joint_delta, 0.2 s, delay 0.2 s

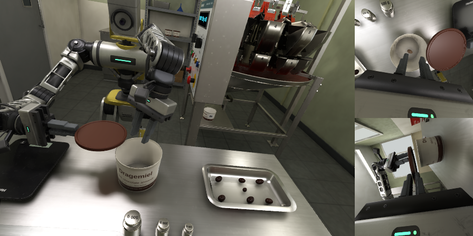R joints 52 17 -26 64 -64 72 18, 574 -32 1029, 7 100 0, 0 0 -100, 9. L joints 121 -18 137 46 59 86 -48, 607 157 1061, 11 -23 -97, -53 -83 14, 29. Torso joints 368. Camera 1008 204 1355, -86 9 -50, 2 99 15

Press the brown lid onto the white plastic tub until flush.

R541473493417499514467498 L501500501503501498494500
